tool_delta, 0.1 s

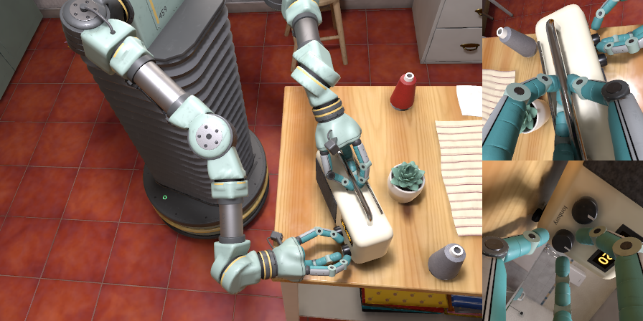R 104 909 314, 95 22 21, 22 -97 5, 35, tips 0 -26 146, 22 12 147, -22 12 147. L 142 794 422, 31 71 -64, -91 3 -41, 0, tips 0 10 145, 6 -4 146, -4 0 144. Camera 965, -10 84 53, 99 12 0

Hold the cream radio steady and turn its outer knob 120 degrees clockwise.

R500500500500500500501i500500500m500500500 L500500498500500500520t500481488i475515479m523511481
